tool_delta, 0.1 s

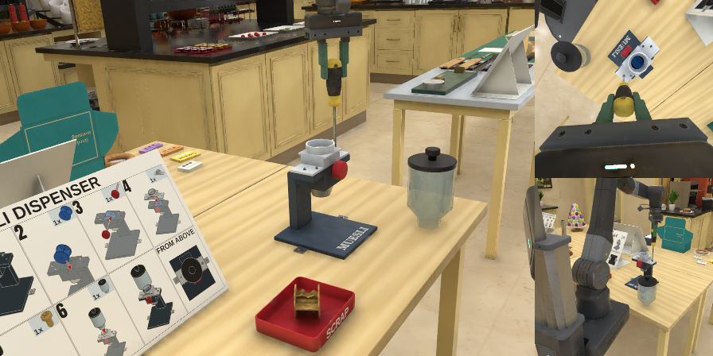R 129 207 1138, 0 100 0, -98 0 -20, 31. Base. Camera 1325, -2 36 93, 100 6 0

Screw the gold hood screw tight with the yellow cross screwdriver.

R500500504500500557469 B500500500
